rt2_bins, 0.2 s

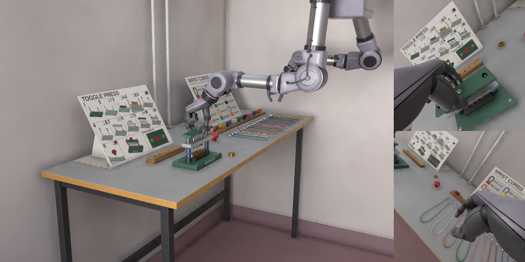R 352 -299 182, -4 13 -99, 96 26 0, 13, tips 15 27 125, 22 67 126, 5 43 74, -11 40 66, -27 38 59. L 461 275 133, 1 -2 -100, -100 3 -1, 35, tips 15 -22 124, 23 -72 125, 5 -72 125, -12 -43 56, -28 -40 51. Base. Camera -315 1648 496, 48 -85 -23, -87 -49 0

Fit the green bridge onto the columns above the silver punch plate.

0 128 128 128 128 128 128 219 128 128 128 128 128 128 128 128 128 128 128 128 128 128 128 128 128 124 128 128 128 203 128 128 128 128 128 128 128 128 128 128 128 128 128 128 128 128 128 128
